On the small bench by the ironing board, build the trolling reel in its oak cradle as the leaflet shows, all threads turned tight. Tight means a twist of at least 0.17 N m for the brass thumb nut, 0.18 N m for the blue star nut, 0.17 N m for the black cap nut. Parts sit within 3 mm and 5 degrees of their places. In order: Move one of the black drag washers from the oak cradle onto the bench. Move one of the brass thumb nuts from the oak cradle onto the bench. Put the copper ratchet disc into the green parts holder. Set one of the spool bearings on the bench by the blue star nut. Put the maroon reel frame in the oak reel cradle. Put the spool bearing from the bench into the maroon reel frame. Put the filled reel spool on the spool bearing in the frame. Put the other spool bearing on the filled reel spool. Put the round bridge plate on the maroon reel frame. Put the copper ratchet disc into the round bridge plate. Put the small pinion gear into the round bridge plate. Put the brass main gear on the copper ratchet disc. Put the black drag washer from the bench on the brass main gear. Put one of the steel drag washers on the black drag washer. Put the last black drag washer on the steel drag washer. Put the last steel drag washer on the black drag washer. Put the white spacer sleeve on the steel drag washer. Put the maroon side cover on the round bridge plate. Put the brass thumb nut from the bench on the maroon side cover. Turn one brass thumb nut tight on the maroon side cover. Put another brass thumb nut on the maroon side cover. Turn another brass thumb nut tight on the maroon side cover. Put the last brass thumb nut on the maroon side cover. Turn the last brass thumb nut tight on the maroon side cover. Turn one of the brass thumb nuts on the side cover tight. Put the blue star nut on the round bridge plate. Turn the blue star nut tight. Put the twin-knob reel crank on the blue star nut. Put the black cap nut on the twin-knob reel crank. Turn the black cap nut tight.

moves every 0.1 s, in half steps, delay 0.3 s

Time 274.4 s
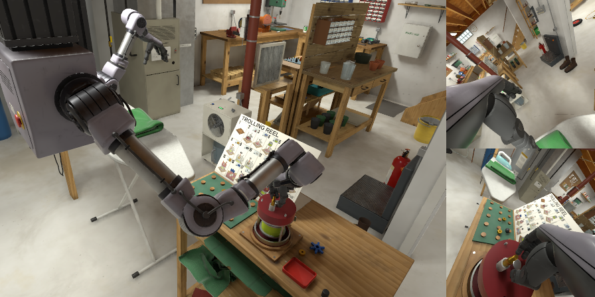C531 R560655437504600501474500596029t515525624i522569625m505569626r489540566l473538560e499620374 L425595616500600500427500432096t515512623i526395624m505394625r484394622l460398603e380609558

R516456489500514502500
R531502478500526502500
R540538471500534502500
R544550470500536502500
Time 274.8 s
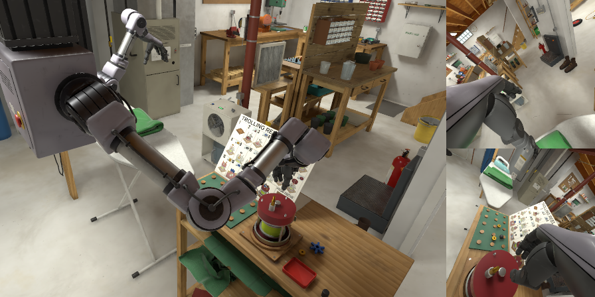C531 R560636437504600501474500597029t515525624i522569625m505569626r489540566l473538560e503612372 L425595616500600500427500432096t515512623i526395624m505394625r484394622l460398603e380609558

R544554470500534502500
R544556470500536502500
R544556470500536502500
R542556471500536500500
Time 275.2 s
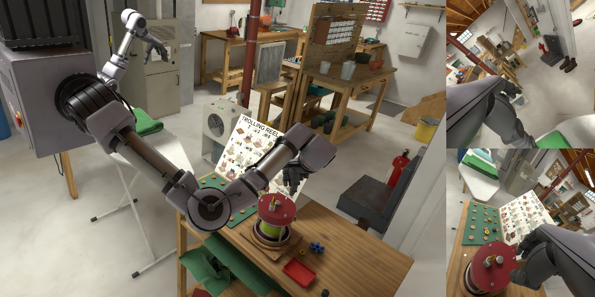C531 R568641431502600500496500600030t515524624i522569625m505569626r489540566l473538560e502611369 L425595616500600500427500432096t515512623i526395624m505394625r484394622l460398603e380609558

R544556470500536500500
R544562470500536500500
R536576476500530500500
R529592479500524500500
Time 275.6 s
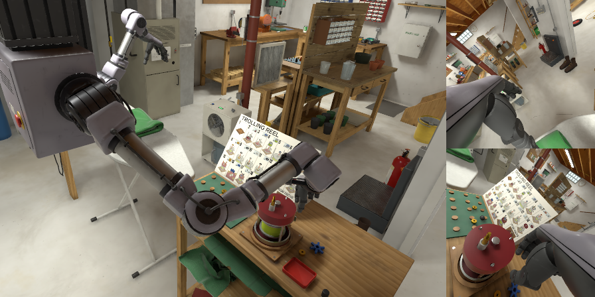C531 R577652425500600500521500598030t515524624i522569625m505569626r489540566l473538560e501614369 L425595616500600500427500432096t515512623i526395624m505394625r484394622l460398603e380609558

R516604489500516500500
R508600497
R500582500
R500560500
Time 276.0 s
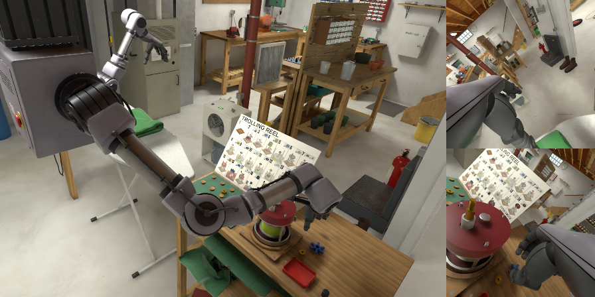C531 R584667420499600501542500591030t515524624i522569625m505569626r489540566l473538560e499619374 L425595616500600500427500432096t515512623i526395624m505394625r484394622l460398603e380609558

R500530502
hold
R500502500
hold
